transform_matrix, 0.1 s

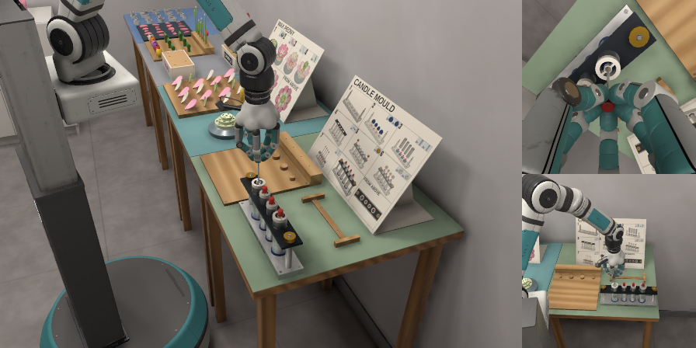R 338 -409 203, 1 -1 -100, 94 -34 1, 7, tips 0 -13 146, 11 -4 146, 6 9 147, -7 9 147, -12 -4 146. Camera -177 -1219 799, 45 69 -56, 84 -54 0
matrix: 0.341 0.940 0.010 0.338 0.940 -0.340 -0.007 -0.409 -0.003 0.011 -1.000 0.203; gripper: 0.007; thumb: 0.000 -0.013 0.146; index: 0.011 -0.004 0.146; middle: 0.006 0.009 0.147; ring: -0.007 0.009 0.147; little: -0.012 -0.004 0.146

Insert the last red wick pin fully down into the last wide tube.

matrix: 0.341 0.940 0.011 0.338 0.940 -0.341 -0.009 -0.410 -0.005 0.013 -1.000 0.171; gripper: 0.000; thumb: 0.000 -0.006 0.142; index: 0.000 0.000 0.139; middle: -0.001 -0.001 0.140; ring: 0.001 -0.001 0.139; little: 0.000 0.000 0.139
